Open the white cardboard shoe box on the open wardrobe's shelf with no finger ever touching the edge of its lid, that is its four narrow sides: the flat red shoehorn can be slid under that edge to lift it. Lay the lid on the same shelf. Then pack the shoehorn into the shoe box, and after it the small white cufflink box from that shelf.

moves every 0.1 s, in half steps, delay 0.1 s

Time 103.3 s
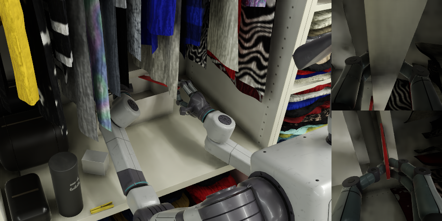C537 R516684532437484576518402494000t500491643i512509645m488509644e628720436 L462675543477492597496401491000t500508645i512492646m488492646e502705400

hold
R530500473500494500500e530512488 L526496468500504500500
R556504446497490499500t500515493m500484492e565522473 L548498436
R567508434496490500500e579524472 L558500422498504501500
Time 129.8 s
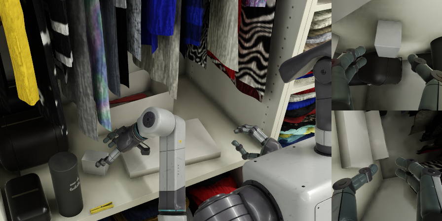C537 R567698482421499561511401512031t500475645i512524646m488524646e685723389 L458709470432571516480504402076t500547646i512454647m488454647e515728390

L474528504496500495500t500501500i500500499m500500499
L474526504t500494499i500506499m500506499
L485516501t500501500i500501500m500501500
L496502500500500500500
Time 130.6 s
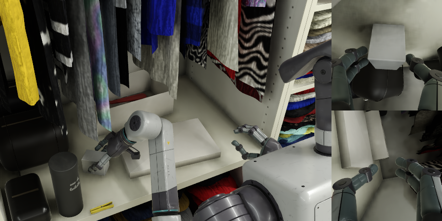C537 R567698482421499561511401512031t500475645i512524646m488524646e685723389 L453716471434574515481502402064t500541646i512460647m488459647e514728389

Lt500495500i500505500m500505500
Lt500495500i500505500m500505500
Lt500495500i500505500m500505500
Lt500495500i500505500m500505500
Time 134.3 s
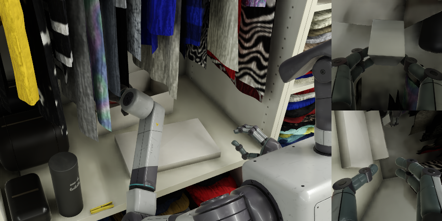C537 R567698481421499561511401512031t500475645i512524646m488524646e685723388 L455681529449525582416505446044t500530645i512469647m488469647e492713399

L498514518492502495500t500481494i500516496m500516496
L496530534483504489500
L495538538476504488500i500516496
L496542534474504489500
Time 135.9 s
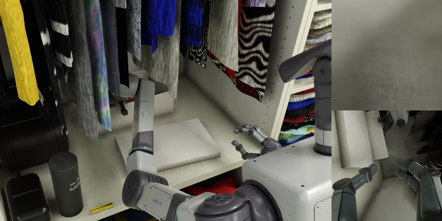C537 R567698482421499561511401512031t500475645i512524646m488524646e685723388 L455712544469575559412502452044t500530645i512469646m488469646e494695420

hold
L501496497
Lt500485496i500512497m500512497
Lt500495499i500504499m500504499
Lt500501500i500499500m500499500
Lt500501500i500499500m500499500
Lt500501500i500498500m500498500
Lt500502500i500498500m500498500
Lt500506500i500495500m500495500
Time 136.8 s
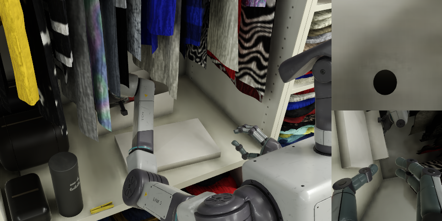C537 R567698482421499561511401512031t500475645i512524646m488524646e685723388 L455712544469575558412502452049t500533645i512467646m488467646e494695420

Lt500509500i500493500m500493500
Lt500507500i500495500m500495500
Lt500503500
L501492497503500501500t500502500i500498500m500498500
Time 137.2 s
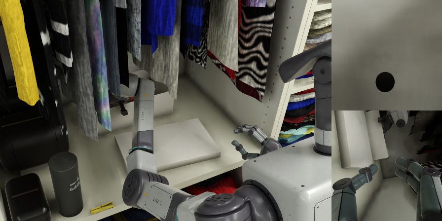C537 R567698482421499561511401512031t500475645i512524646m488524646e685723388 L455712544469575558412502452062t500541645i512461646m488461646e494695420

L503470492513500506500
L505446485521500511500
L507440480527502515500
L510442475530502516500
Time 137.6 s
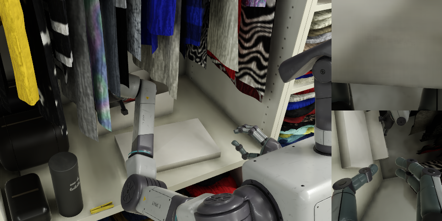C537 R567698482421499561511401512031t500475645i512524646m488524646e685723388 L456704542466567566412502452065t500542646i512460646m488460646e492700414

L513448467529502514500
L516450457529502514500
L523454444527500515500
L529460431524498512500
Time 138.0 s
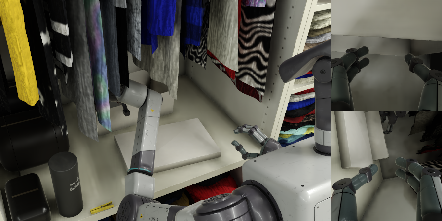C537 R567698482421499561511401512031t500475645i512524646m488524646e685723389 L458694535460547579411502454065t500542646i512460646m488460646e491710402

L535466420519498510500
L538474417513500506500
L541482413510500505500
L539486412
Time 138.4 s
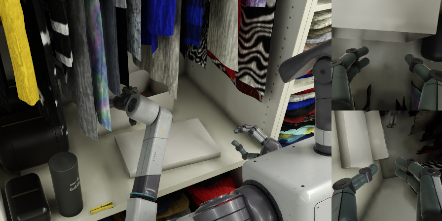C537 R567698481421499561511401512031t500475645i512524646m488524646e685723389 L466687518457534584411503454065t500542646i512460646m488460646e491719387

L539490412505500502500e512530437
L541490411e515526434
L541494413503502501500e513522433
L537492419
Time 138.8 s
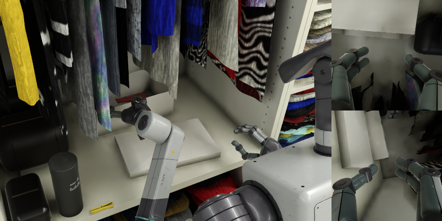C537 R567698482421499561511401512031t500475645i512524646m488524646e685723389 L475685499457530585411503454065t500542645i512460646m488460646e494724372

L523498448
L508496482
hold
hold
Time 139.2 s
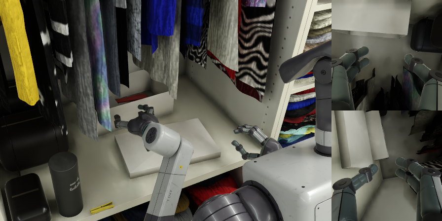C537 R567698481421499561511401512031t500475645i512524646m488524646e685723389 L479685490457530585411503455065t500542645i512460646m488460646e494726367

hold
hold
hold
hold
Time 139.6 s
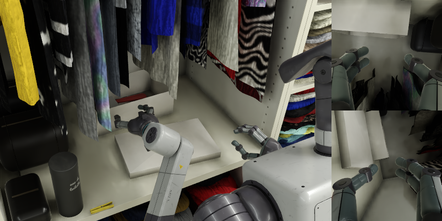C537 R567698481421499561511401512031t500475645i512524646m488524646e685723389 L479685490457530585411503455065t500542645i512460646m488460646e494726367

hold
hold
hold
hold
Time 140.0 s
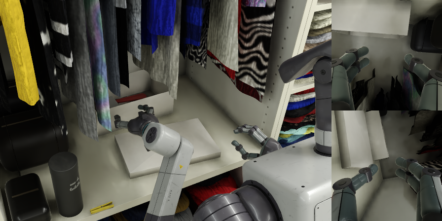C537 R567698481421499561511401512031t500475645i512524646m488524646e685723389 L479685491457530585411503455065t500542646i512460646m488460646e494726367

done
